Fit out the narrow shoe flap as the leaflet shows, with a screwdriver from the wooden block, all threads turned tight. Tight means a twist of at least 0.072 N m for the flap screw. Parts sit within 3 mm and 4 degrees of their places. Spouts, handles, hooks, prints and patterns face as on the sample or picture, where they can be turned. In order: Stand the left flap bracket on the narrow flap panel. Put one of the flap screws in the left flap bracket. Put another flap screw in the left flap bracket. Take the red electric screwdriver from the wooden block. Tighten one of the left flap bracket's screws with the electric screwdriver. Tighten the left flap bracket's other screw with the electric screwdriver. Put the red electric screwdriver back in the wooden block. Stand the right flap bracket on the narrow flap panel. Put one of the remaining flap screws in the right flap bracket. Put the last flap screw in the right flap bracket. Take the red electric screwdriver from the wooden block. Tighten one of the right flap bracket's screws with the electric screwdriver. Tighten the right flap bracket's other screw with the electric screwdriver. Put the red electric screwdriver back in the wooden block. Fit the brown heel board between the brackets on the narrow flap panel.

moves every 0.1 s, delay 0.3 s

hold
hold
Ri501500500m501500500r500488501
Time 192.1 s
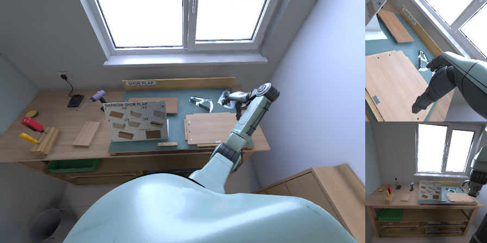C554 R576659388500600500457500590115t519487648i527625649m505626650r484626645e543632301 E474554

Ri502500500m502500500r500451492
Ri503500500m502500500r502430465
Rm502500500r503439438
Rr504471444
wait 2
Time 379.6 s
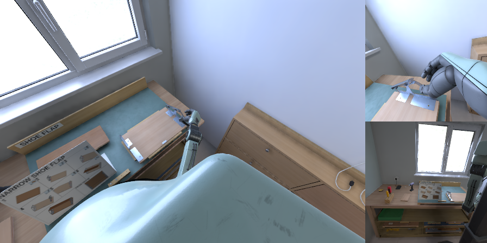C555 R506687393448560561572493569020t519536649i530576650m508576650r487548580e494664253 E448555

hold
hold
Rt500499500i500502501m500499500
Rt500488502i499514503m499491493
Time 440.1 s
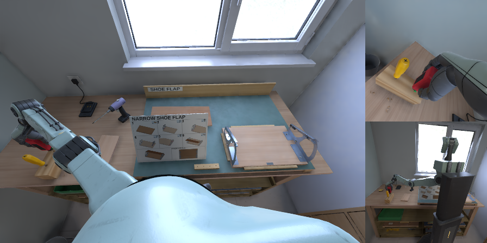C553 R316657337500600500400500494040t520526649i531584650m508584650r487548580e418603295 E480552

Rt504539487i498481495m499482493
Rt504537487r500500496
Rt504537487i498480494m499481493r500500497
Rr500500497
Rr500501497
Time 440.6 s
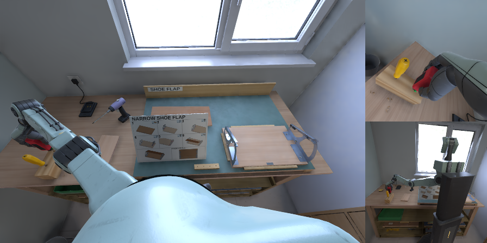C553 R316657337500600500400500494036t520529648i530584650m508584649r487549575e418603295 E480552

hold
Rr500501497
hold
Rr500501497
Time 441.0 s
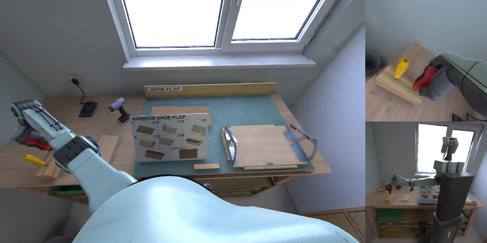C553 R316657337500600500400500494036t520529648i530584650m507583649r487549572e418603295 E480552

hold
hold
R500489500t503537487r500501499
R500477500
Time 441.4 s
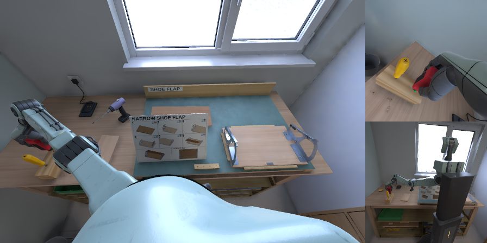C553 R316657337500600500400500494036t520529648i530584650m507583649r487550568e418603295 E480552

R500468500
R501465500
R501464500
R501466500
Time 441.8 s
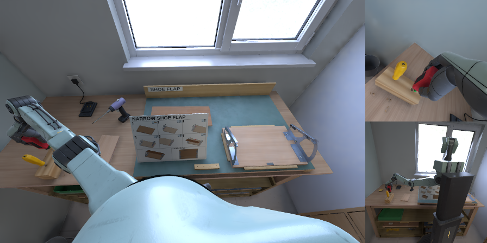C553 R316649337500600500400500494036t519529648i530584650m507584650r487551567e418602296 E480552

R504467503499500500500
R509468508498501500500
R518468517497503500500
R526467524496504501500
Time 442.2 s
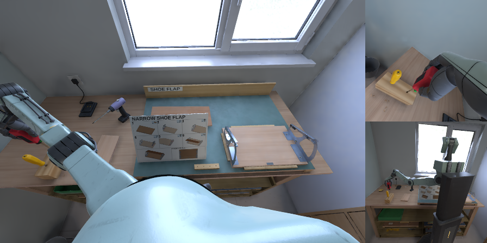C553 R317635337500600500400500494036t519529648i530584650m507584650r487551567e417597297 E480552

R532469529496504501500
R535471530496504501500
R537472530496505501500
R539474530496505501500
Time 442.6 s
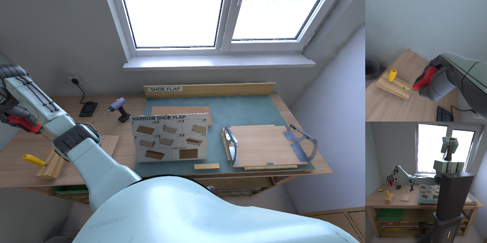C553 R327621347498600495400498500036t519529648i530584650m507584650r487551567e421595304 E480552

R540477530497505501500
R541479530498506501500
R541480530497506501500
R542482529497506501500
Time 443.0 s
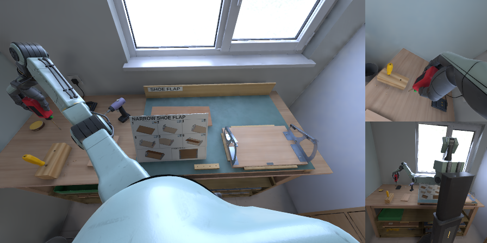C553 R344610360495599490400496508036t519529648i530584650m507584650r487551567e430595313 E480552

R544484529498506501500
R545486528498506501500
R546487527499506502500
R546489527499507502500
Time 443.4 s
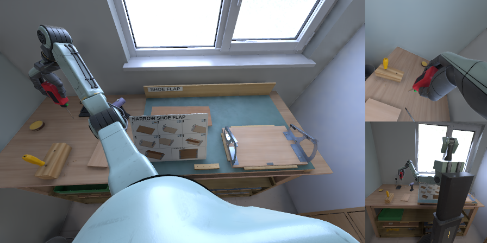C553 R363602373492599487402494517036t519529648i530584650m507584650r487551567e440595322 E480552

R547490526498507501500
R548491525499507501500
R548492524499507501500
R549494523499507501500
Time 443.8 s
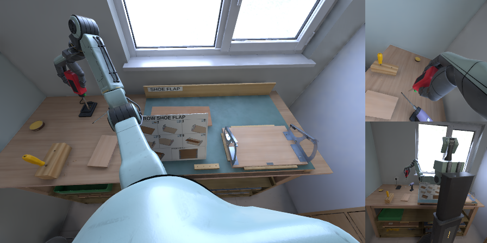C553 R384597385488598486404492528036t519529648i530584650m507583650r487551567e452597329 E480552

R549494522500507502500
R550496520499508502500
R551497518499508501500
R552498518500507501500
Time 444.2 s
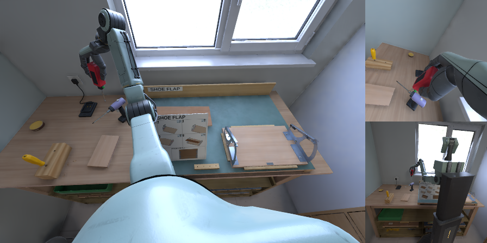C553 R405595395483598487408489538036t519529648i530584650m507584650r487551567e466598334 E480552

R551499516500507501500
R552499514499508501500
R553500513499508501500
R553501511500508501500
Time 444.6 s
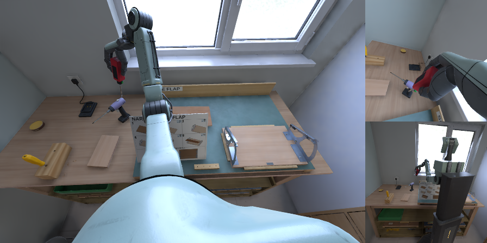C553 R428594403479597489414487549036t519529648i530584650m507584650r487551567e480601336 E480552

R553503509500508501500
R553503508500508501500
R553503506500508501500
R553504505500508501500
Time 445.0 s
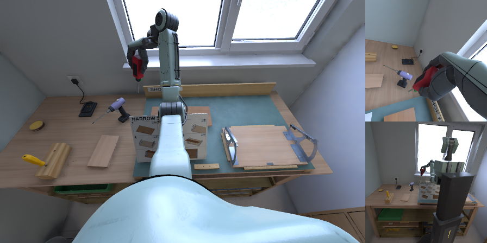C553 R452595409476597491421486560036t519529648i530584650m507583650r487551567e494603337 E480552

R554505503500508500500
R554504501500509500500
R553504499500509500500
R549505498500508500500
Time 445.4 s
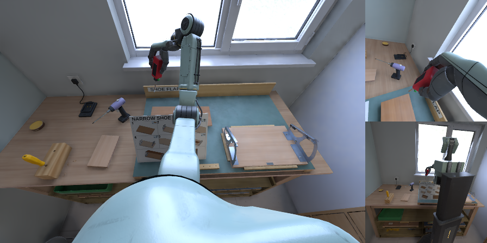C553 R476597411473596494430485569036t519529648i530584650m507583650r487551567e508607335 E480552

R530503499
R509500500500501500500
hold
hold
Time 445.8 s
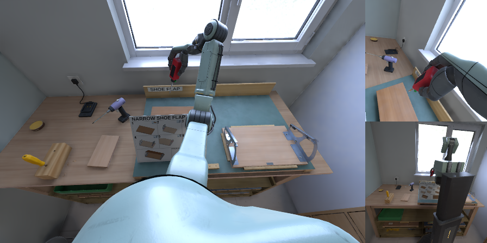C553 R495600411472596497438484577036t519529648i530584650m507583650r487551567e518609331 E480552

hold
R501498499
R502498499
R501498498
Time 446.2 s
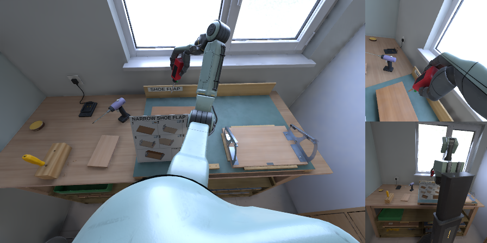C553 R495600411472596497438484577036t519529648i530584650m507583650r487551567e519609331 E480552

hold
hold
hold
R523502498500504500500
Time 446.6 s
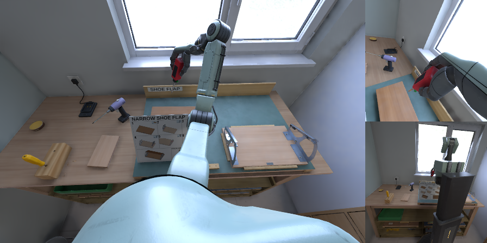C553 R496600411472596497438484577036t519529648i530584650m507583650r487551567e519609331 E480552

R546505496500508500500
R556506493500509500500
R556506491500509500500
R553506490499509500500
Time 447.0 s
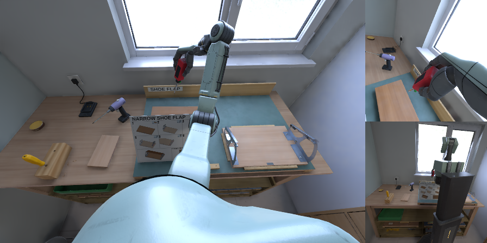C553 R506601410472596499442484580036t519529648i530584650m507583650r487551567e525610329 E480552

R551506489499508500500
R551506487500508499500
R551506486500509498500
R551506484499509498500
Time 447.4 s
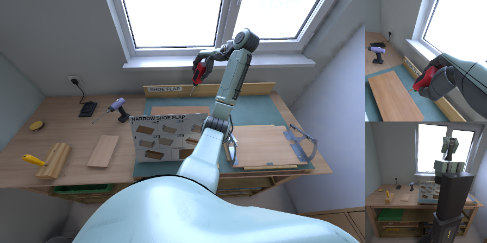C553 R530604406472596502454485587036t519529648i530584650m507583650r487551567e536612323 E480552

R550505483499509499500
R549505481499509498500
R549505480499509498500
R549505479499509498500
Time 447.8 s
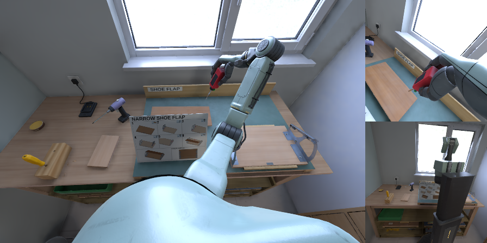C553 R552607399474596505466486593036t519529648i530584650m507583650r487551567e546614316 E480552

R548504478498509498500
R547504476498509498500
R546504475498509497500
R546505474498509497500
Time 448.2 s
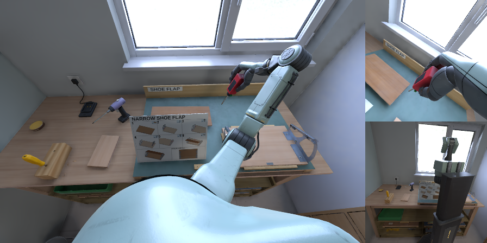C553 R574610390477597507479488597036t519529648i530584650m507583650r487551567e555615309 E480552

R545504473498509498500
R545504472498509498500
R544504471498509497500
R544505470497509497500
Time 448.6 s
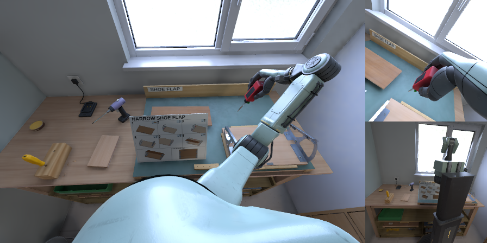C553 R595613378481598507493492599036t519529648i530584650m507584650r487551567e563614301 E480552

R543506470497509497500
R542506469498510497500
R541507469498510498500
R541508468497510498500
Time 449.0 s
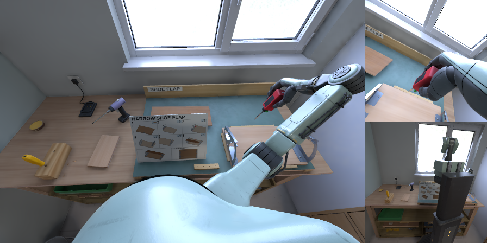C553 R616616365486599505507495600036t519529648i530584650m507584650r487551567e570613293 E480552

R541509467497510497500
R540510468497509497500
R539511468497509497500t503537487
R539512468498510497500
